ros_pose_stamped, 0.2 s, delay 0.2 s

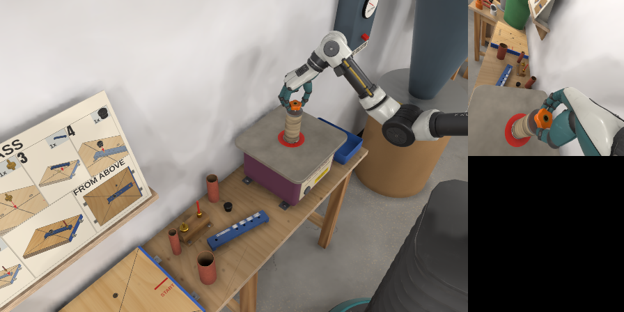R 607 -247 341, 0 0 -100, 71 71 0, 33, tips 14 24 124, 24 71 125, 6 71 125, -10 40 59, -21 40 53. Base. Camera 242 673 1099, 39 -58 -72, -84 -54 -2
pose: {position: {x: 0.6070, y: -0.2475, z: 0.3410}, orientation: {x: 0.382, y: 0.924, z: -0.001, w: 0.003}}
gripper: {position: 0.0326}
thumb: {thumb_x: 0.0140, thumb_y: 0.0235, thumb_z: 0.1243}
index: {index_x: 0.0241, index_y: 0.0714, index_z: 0.1252}
middle: {middle_x: 0.0058, middle_y: 0.0708, middle_z: 0.1253}
ring: {ring_x: -0.0097, ring_y: 0.0403, ring_z: 0.0589}
little: {little_x: -0.0213, little_y: 0.0399, little_z: 0.0532}
base: {forward: 0.0000, left: 0.0000, turn_left: 0.000}

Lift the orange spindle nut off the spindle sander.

pose: {position: {x: 0.6072, y: -0.2475, z: 0.3413}, orientation: {x: 0.078, y: 0.997, z: 0.002, w: 0.001}}
gripper: {position: 0.0175}
thumb: {thumb_x: 0.0175, thumb_y: 0.0551, thumb_z: 0.1133}
index: {index_x: 0.0216, index_y: 0.0534, index_z: 0.1204}
middle: {middle_x: 0.0051, middle_y: 0.0530, middle_z: 0.1185}
ring: {ring_x: -0.0097, ring_y: 0.0420, ring_z: 0.0567}
little: {little_x: -0.0212, little_y: 0.0407, little_z: 0.0521}
